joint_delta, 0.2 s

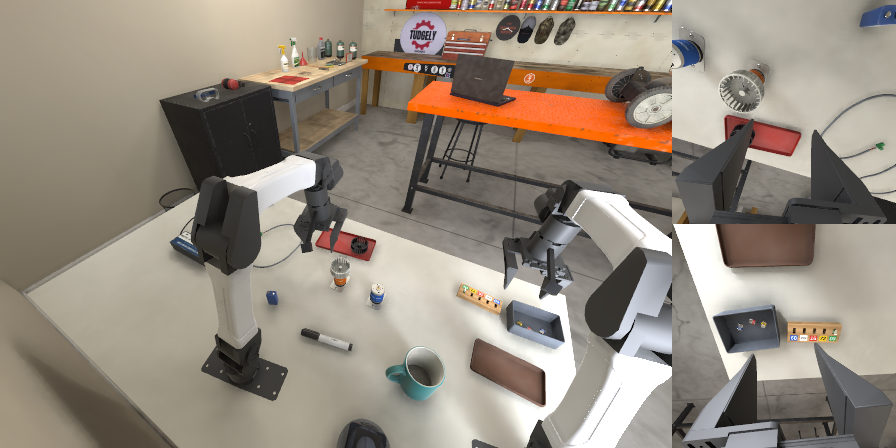R joints 0 26 71 83 89 3, 399 -297 127, -1 1 -100, 5 100 1, 75. L joints 11 13 87 71 90 11, 378 229 129, 14 -4 -99, 0 100 -4, 75. Camera -80 26 653, 71 23 -66, 31 -95 0

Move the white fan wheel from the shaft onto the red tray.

L569459556449522564500
